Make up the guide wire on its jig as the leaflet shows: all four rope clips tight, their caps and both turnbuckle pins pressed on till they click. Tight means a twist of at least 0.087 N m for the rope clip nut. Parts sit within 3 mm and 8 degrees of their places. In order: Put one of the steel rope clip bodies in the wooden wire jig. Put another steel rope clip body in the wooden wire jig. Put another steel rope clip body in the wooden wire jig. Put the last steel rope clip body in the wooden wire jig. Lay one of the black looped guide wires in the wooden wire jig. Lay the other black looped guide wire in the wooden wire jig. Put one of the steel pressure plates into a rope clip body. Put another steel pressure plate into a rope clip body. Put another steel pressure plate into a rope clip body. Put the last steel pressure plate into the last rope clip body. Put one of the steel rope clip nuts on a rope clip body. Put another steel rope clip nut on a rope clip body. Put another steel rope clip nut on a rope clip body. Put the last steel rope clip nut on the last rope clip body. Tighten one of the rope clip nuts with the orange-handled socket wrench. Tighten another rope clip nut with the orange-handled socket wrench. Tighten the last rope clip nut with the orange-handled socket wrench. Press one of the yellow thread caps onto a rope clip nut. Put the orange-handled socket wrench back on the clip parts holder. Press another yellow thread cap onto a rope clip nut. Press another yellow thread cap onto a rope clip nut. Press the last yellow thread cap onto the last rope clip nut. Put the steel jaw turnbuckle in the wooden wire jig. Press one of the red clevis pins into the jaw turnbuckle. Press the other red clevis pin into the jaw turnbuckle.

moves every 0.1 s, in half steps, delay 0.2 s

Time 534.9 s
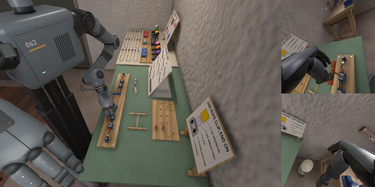C543 R458566274500600500588500452096t517487622i529606623m506607625r482607621e382589271 L453659375499600499433500574029t517476624i526430624m506431624r487460567e448603483

L501532503504440498500e441534448
L499542504503474499500e480512477
L499528504
hold
hold
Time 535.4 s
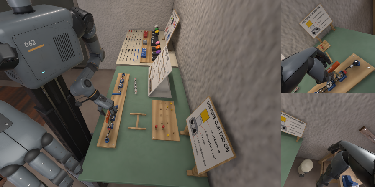C543 R458567273500600500588500452096t517487622i529606623m506607625r482607621e381588271 L454664375500600499401500515029t517476624i526430624m506431624r487460567e427616470

hold
hold
Lt500498500i500501500m500501500
L502500501500502500500t500495500i500504500m500505500
L502500501500506500500t500495500
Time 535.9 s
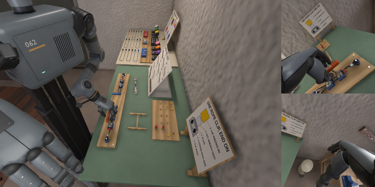C543 R458566273500600500588500452096t517487622i529606623m506607625r482607621e381589271 L453666375500600500401500514029t517476624i526430624m506431624r487460567e426617470

L500500500500510500500t500495500i500504500m500505500
L500500500500518500500t500496500i500504500m500505500
L500500500500524500500t500496500i500504500m500505500
L500500500500532500500t500496500i500504500m500505500
L500500500500536500500t500498500i500504500m500505500
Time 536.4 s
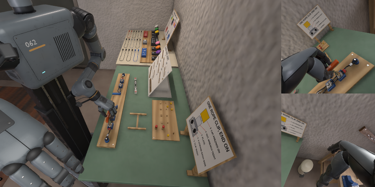C543 R458566273500600500588500452096t517487622i529606623m506607625r482607621e381589271 L454666375500600500403500525016t517469624i525436624m506438625r487460567e430615473

L500502500500538500500t500501500i500499500m500505500e546476529
L500506500500544500500m500503500
L500506500500568500500t501491498i500504499m500502499r500500499
L497504501500594500500t501482495i499509498m500504498r500500497e608428540
L499500502499606502500t502477492i499512496m500506496
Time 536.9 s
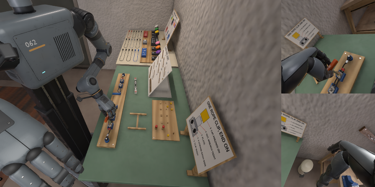C543 R458566273500600500588500452096t517487622i529606623m506607625r482607621e382589271 L453666375501600500420500559014t517470624i525436625m506444625r487460567e444607481

L501500503501608503500t502479493i499512496m500507496r500500497
L502500501501606503500i499512496m500509495r500500497
L502500501501600503500r500500497
L502498501502594501500t504480493m500509496r500500497e607422445
L502498501502586501500e594430433
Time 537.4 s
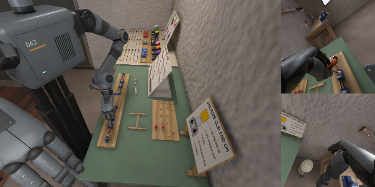C543 R459566274500600500588500452096t517487622i529606623m506607625r482607621e382589271 L453667376501600500504500600009t516466623i525438624m506443624r487460562e476584479

L500498500501576503500r500499497
L500498500501568503500e576434416
L500498500502560501500
L497498501502556501500r500499498
L500498500502554501500
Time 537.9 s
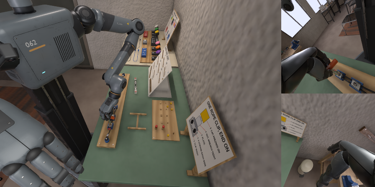C543 R458566273500600500588500452096t517487622i529606623m506607625r482607621e382589271 L453667376500600499564500577009t516466624i525438624m506443624r487459558e494570464

L500498500503552499500
L500498500503556499500
L497498501502562501500
L497498501502574501500
L500498500501584498500
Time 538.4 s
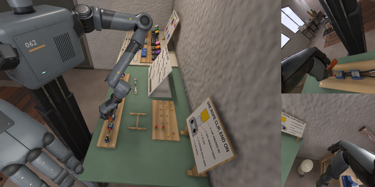C543 R458566273500600500588500452096t517487622i529606623m506607625r482607621e382589271 L453667377500600499595500531009t516466624i525438624m506443624r486458556e504560441

L500498500503564499500
L498498499502528501500
hold
hold
hold
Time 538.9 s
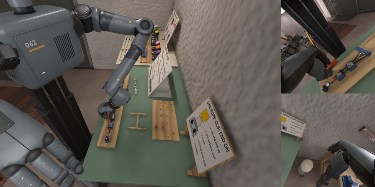C543 R458567273500600500588500452096t517487622i529606623m506607625r482607621e382589271 L453667377500600499598500483009t516466624i525438624m506443624r486458556e504562431

hold
L498500499501488498500t503488496i499507498m500506497
L498500499501476498500t500498500i500501500m500501500
L500500500500478500500t500501500i500499500m500499500
L501498503499486502500t500501500i500498500m500498500
